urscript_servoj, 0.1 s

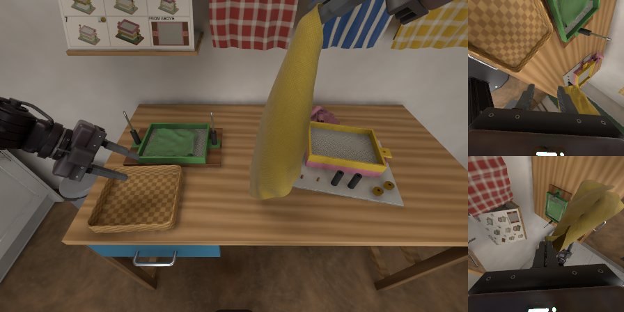R joints 140 57 -82 110 -74 31 55, 445 -109 528, 50 57 -65, -72 -14 -68, 2. L joints 131 86 -120 117 -63 33 -3, 443 249 227, 19 -64 -74, 63 -50 60, 45. Torso joints 684. Base. Head 0 47. Camera 134 1 594, 68 0 -73, 0 -100 0
servoj([2.4493, 0.9933, -1.4268, 1.9234, -1.2832, 0.5483, 0.9516]) # right
rq_move(251) # right
servoj([2.2791, 1.5037, -2.0963, 2.0396, -1.0909, 0.5802, -0.0601]) # left
rq_move(150) # left
set_torso([0.684])
set_base([0.000, 0.000, 0.0000])
set_head([-0.0007, 0.8198])

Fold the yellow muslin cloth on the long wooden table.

servoj([2.4360, 0.9849, -1.4273, 1.9149, -1.2666, 0.5609, 0.9148]) # right
rq_move(255) # right
